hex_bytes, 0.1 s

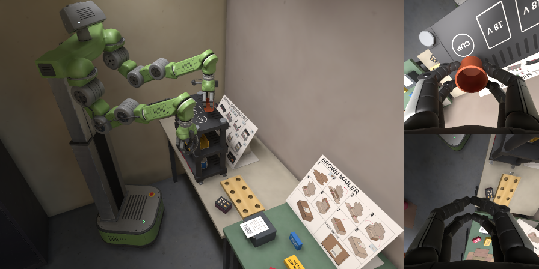R -90 861 978, 0 100 0, 82 0 58, 0, tips 18 -8 146, 18 5 146, -18 6 146, -18 -7 146. L 14 810 1302, -1 100 0, 11 0 99, 38, tips 19 26 147, 18 -28 146, -18 -28 147, -18 27 146. Base. Camera 2022, -2 62 78, 100 3 0

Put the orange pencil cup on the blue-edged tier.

800800800800800800FFF800800800800800800800800800800800800800800800800800800D1580080080080080080080080080080080080074E79F7FD
